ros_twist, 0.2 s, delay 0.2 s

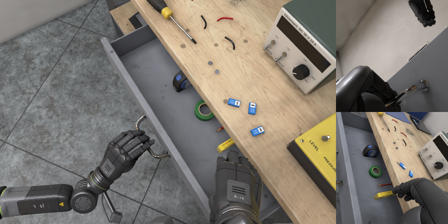R 429 -265 950, 0 0 -100, 100 0 0, 96, tips 15 -12 123, 21 106 124, 4 106 125, -13 107 122, -28 104 102. L 523 -79 797, 80 -54 -26, -21 16 -97, 0, tips 16 -41 124, 22 -54 127, 5 -49 124, -12 -59 121, -28 -52 109. Camera 361 -196 1482, 35 12 -93, 24 -97 -3

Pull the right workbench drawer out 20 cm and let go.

right_twist: {linear: {x: 0.001, y: -0.001, z: -0.001}, angular: {x: 0.00, y: 0.00, z: 0.00}}
right_gripper: {position: 0.096}
right_thumb: {thumb_x: 0.000, thumb_y: 0.000, thumb_z: 0.000}
right_index: {index_x: 0.000, index_y: 0.000, index_z: 0.000}
right_middle: {middle_x: 0.000, middle_y: 0.000, middle_z: 0.000}
right_ring: {ring_x: 0.000, ring_y: 0.000, ring_z: 0.000}
right_little: {little_x: 0.000, little_y: 0.000, little_z: 0.000}
left_twist: {linear: {x: -0.016, y: 0.012, z: 0.002}, angular: {x: 0.00, y: 0.00, z: 0.00}}
left_gripper: {position: 0.003}
left_thumb: {thumb_x: 0.000, thumb_y: 0.023, thumb_z: -0.003}
left_index: {index_x: 0.002, index_y: -0.028, index_z: -0.001}
left_middle: {middle_x: 0.001, middle_y: -0.021, middle_z: 0.000}
left_ring: {ring_x: 0.000, ring_y: -0.021, ring_z: 0.001}
left_little: {little_x: 0.000, little_y: -0.021, little_z: 0.000}
